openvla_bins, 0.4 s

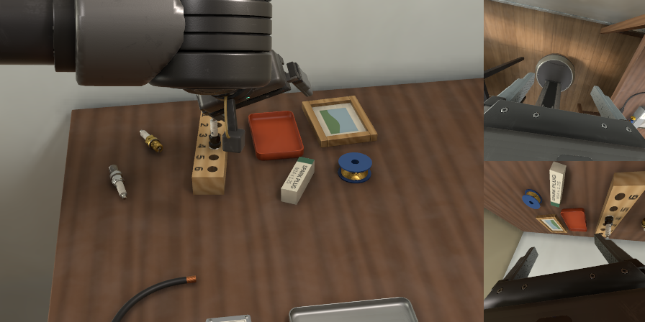R 33 -84 1131, 34 18 92, -91 30 28, 110. L -631 -113 930, 2 82 58, 100 -5 3, 110. Camera 725, -2 -82 -58

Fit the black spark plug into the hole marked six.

101 97 156 191 189 177 255 128 128 128 128 128 128 255
